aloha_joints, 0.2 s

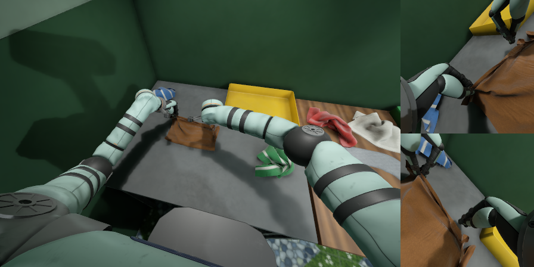R joints 80 5 -82 55 55 -59 91, 576 128 841, 4 11 -99, 98 20 6, 0, tips 11 43 103, 20 36 104, 3 42 105. L joints 29 33 -8 87 61 -76 26, 574 278 841, 3 -11 -99, -98 21 -6, 0, tips 12 -34 105, 18 -43 106, 3 -41 104. Torso joints 265. Base. Head 14 49. Camera 122 21 1382, 56 16 -81, 25 -97 -2
[0.511, 0.571, -0.148, 1.525, 1.059, -1.329, 0.447, 0.00, 0.012, -0.034, 0.105, 0.018, -0.043, 0.106, 0.003, -0.041, 0.104, 1.392, 0.093, -1.430, 0.955, 0.960, -1.036, 1.586, 0.00, 0.011, 0.043, 0.103, 0.020, 0.036, 0.104, 0.003, 0.042, 0.105, 0.265, 0.000, 0.000, 0.000, 0.250, 0.848]

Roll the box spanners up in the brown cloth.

[0.500, 0.577, -0.140, 1.552, 1.066, -1.333, 0.456, 0.00, 0.017, -0.069, 0.085, 0.015, -0.018, 0.093, 0.004, -0.032, 0.099, 1.395, 0.107, -1.426, 0.992, 0.952, -1.059, 1.612, 0.00, 0.014, 0.058, 0.096, 0.016, 0.027, 0.099, 0.004, 0.035, 0.102, 0.265, 0.000, 0.000, 0.000, 0.248, 0.848]
